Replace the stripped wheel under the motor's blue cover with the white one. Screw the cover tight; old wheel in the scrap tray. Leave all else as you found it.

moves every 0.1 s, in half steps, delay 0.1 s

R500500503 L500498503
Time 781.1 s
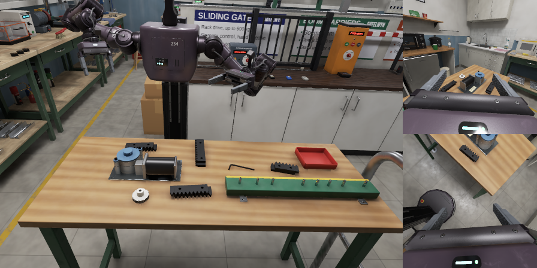C533 R395590505523591467434489426110e339548587 L522579454424509436436503577110e579617559

R500494503 L500494503
R500482503e500482500 L500482503e501482499
R500468503e499468499 L500466503e500466500
R499456504e500456500 L500454503e500456497
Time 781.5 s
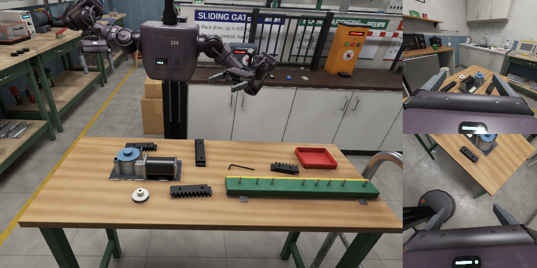C533 R395587505523591467434489426110e339546588 L522576453424509436436503577110e579615559

R497446503e503448500 L500446503e503454494
R499450501e503452500 L500450503e503454497
R500458503e501456499 L499456501e501458499
R500460503e500458500 L499458501e501460499
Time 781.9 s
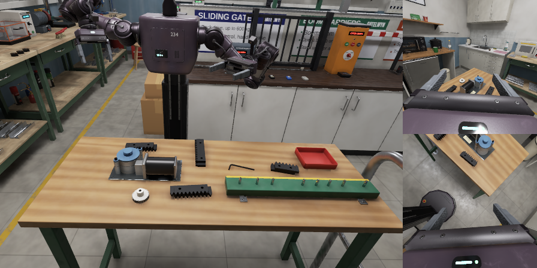C533 R394576505523591467434489426110e339536588 L522566454424509436436503577110e579605558

R500462503e499460499 L500462503e500462500
R500462503e499462499 L500462503e499462501
R500462503e499460499 L500462503e500460500
R500468503e497466497 L500468503e497464503
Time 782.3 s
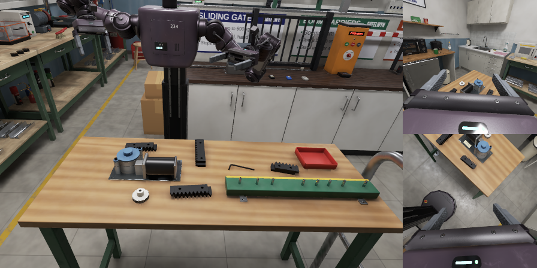C533 R395566505523591467434489426110e339525588 L522556454424509436436503577110e579594558

R500482503e497478497 L500482503e496476504
hold
hold
hold
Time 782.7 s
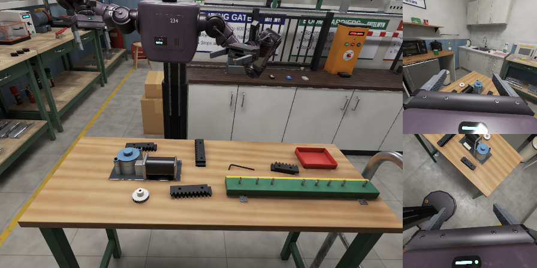C533 R395564505523591467434489426110e339523587 L522554454424509436436503577110e579591559

L500496503
hold
B503498501
B511495502
B522489504
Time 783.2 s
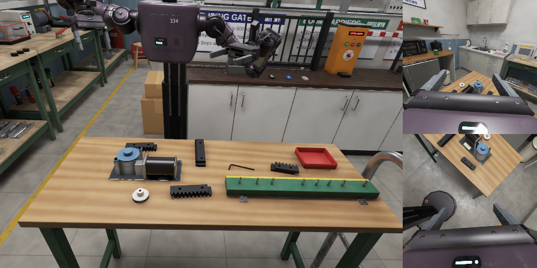C533 R395564504523591467434489425110e338523585 L522554453424509436436503577110e578591557

B532484506
B540480508
B546478508
B550476509
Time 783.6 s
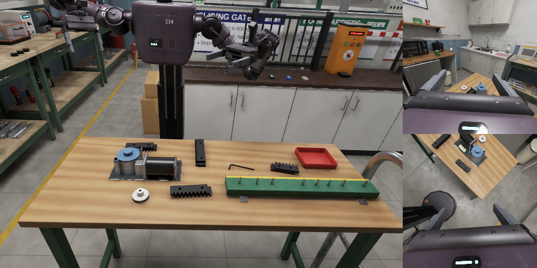C533 R388564488524591467436489424110e329523566 L516554440425509434434503575110e569591543

B551475510
B549476510
B545478508
B539481507
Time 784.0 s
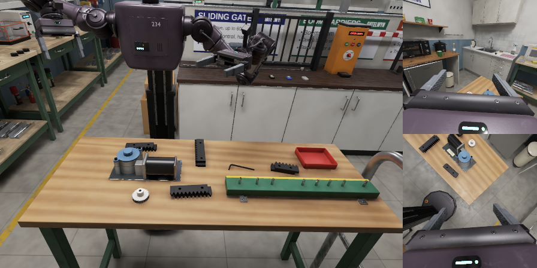C533 R380565466525592468438490422110e320523547 L509554421427509433433503574110e561591529

B531485506
B521490504
B510495502
hold
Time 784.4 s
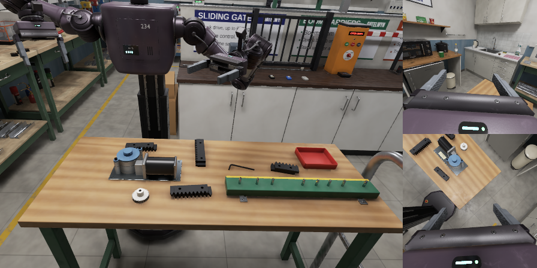C533 R373565450525591469439490421110e313523530 L504554407428509431431503573110e554592517

hold
hold
hold
hold
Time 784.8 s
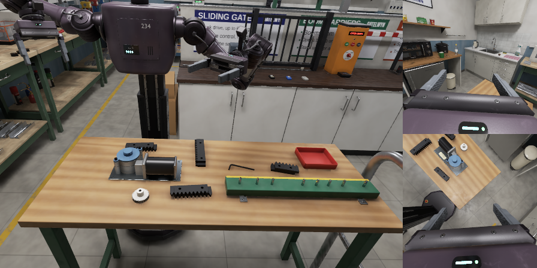C533 R374564452525591468439489421110e313523530 L505554409428509431431503572110e554591517

hold
hold
hold
hold
